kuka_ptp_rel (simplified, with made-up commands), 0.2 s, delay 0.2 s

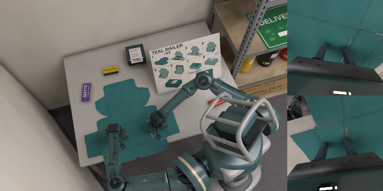R joints 97 -16 -117 76 -79 65 -69, 386 139 815, 6 -2 -100, 37 93 1, 51. L joints 79 63 -93 94 83 -73 10, 477 347 816, 7 -3 -100, 38 93 0, 50. Torso joints 344. Base. Camera -62 430 2324, 40 -21 -89, -60 -80 -8

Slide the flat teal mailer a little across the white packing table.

R: PTP_REL {A1 0.89, A2 2.43, A3 0.23, A4 2.71, A5 -0.36, A6 -0.65, A7 -0.82}
L: PTP_REL {A1 0.34, A2 -0.11, A3 0.34, A4 1.76, A5 -0.47, A6 -0.41, A7 2.87}
L: GRIP(49.8)
